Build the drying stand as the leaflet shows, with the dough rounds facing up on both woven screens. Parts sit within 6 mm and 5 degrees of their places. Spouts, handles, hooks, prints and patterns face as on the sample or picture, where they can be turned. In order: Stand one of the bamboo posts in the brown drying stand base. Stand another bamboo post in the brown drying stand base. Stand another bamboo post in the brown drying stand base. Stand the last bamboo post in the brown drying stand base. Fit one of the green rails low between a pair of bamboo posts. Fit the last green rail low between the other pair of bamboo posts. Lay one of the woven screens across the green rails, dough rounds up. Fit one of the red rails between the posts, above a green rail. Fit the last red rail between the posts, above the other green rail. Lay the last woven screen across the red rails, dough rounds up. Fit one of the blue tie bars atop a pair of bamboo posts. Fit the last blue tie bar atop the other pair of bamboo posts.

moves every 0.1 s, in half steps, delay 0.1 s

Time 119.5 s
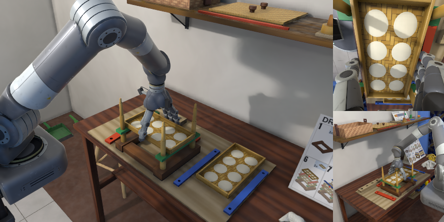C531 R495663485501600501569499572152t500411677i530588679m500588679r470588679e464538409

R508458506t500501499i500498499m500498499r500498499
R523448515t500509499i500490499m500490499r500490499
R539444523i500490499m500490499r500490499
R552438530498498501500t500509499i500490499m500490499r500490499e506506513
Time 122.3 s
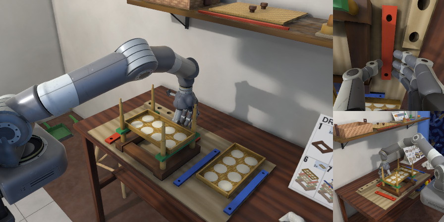C531 R525681518500600500564500577025t500473676i530521678m500521678r470521677e481572438

R498522501t500501500i500501500m500501500r500501500
R500520500t500498502i500504501m500504501r500504501
R500512500
hold
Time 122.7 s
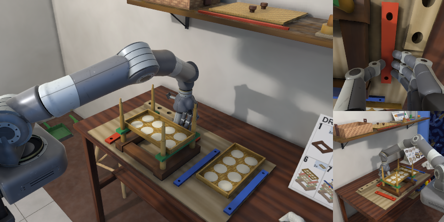C531 R525686517500600500564500577018t500478674i530520677m500519677r470520677e482575439

hold
Rt500503500i500497500m500496500r500496500
Rt500504500i500496500
Rt500505500i500496500m500495500r500495500
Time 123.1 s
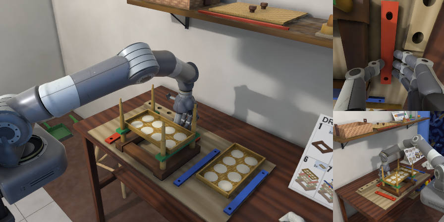C531 R525686517500600500564500577020t500477676i530521678m500521678r470521678e482575439

Rt500505500i500496500m500495500r500495500
Rt500505500i500496500m500496500r500496500
Rt500505500i500496500m500495500r500495500
Rt500499500i500499500m500500499r500500499
Rt500506498i500498499m500497499r500497499
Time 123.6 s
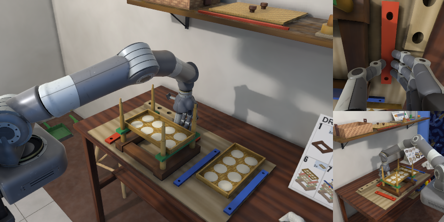C531 R525686517500600500564500577012t500481677i530517678m500516679r470516679e482575439

Rt500512495i500495498m500494498r500494498
Rt500516493i500493497m500492497r500492497
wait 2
R500492500
R500480500
R500462500
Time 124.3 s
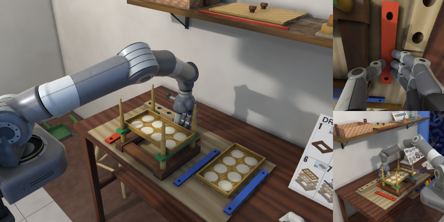C531 R525685517500600500564500577012t500481676i530517678m500517678r470516678e482574439

R500452500
R500462500
R500480500
R500494500
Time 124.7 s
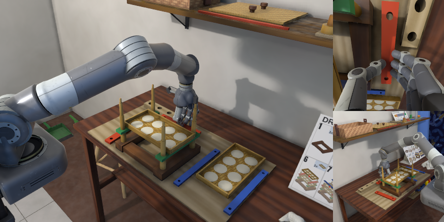C531 R525677517500600500564500577012t500481676i530517678m500517678r470516678e480570438

hold
R500498500
hold
R500494500
R496470501500502500500
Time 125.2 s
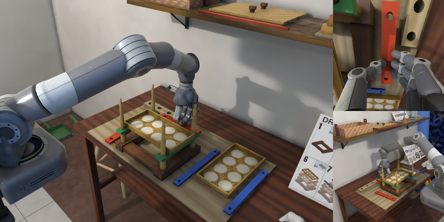C531 R525676517500600500564500577012t500481676i530517678m500517678r470516678e480569438

R492442500500506500500e491472488
R487424491500516500500
R487424481500526500500
R485434477501532502500
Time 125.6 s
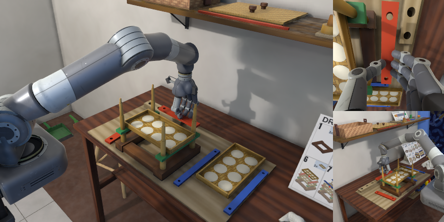C531 R523663516500600500571500571012t500481676i530517678m500517678r470516678e478563435

R485446475501534502500
R489454474500536500500
R489456474498536501500
R488458472499536502500
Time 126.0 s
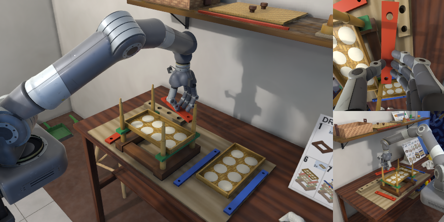C531 R520651511501600500587499549012t500481676i530517678m500517678r470516678e473552430

R488460472501536502500e482470474
R488458472500536500500
R488456472500536500500
R488456472500534500500
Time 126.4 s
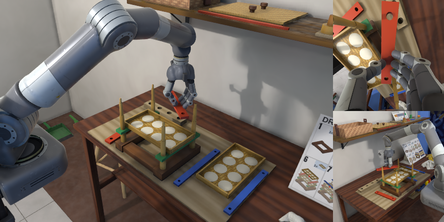C531 R517642505500600500597500523012t500481676i530517678m500517678r470516678e468544425

R490458470498536501500
R489460468499536502500
R491462467501536502500
R491464461500536500500e472472472
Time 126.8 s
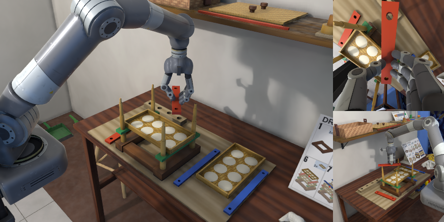C531 R515633498500600500600500495012t500481676i530517678m500517678r470516678e461536421

R492466456500534500500
R493470450501534502500
R494472446501534502500
R497474436498534501500
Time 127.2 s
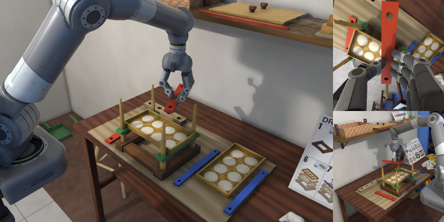C531 R513625488500600501595500468012t500481676i530517678m500517678r470516678e454530414

R500478430498536501500
R501482421500536500500
R502486417500534500500
R502488423498530501500e466480474
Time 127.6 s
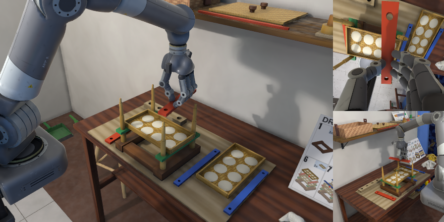C531 R513621471501600501582500443012t500481676i530517678m500517678r470516678e444523408

R502492439498524501500
R502506462501514502500
R502522483501506502500
R501532496498502501500
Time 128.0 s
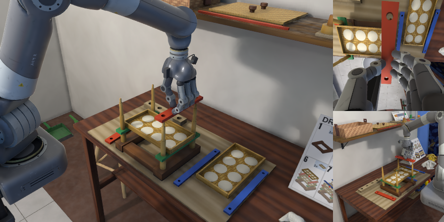C531 R513621460500600501573501431012t500481676i530517678m500517678r470516678e437519404

R500534500
R498524501
R500510500
R500504500
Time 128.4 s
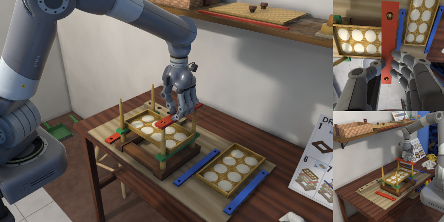C531 R513627459500600500572500431012t500481676i530517678m500517678r470516678e440521404

hold
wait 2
R502500499
R502502499
R502504499
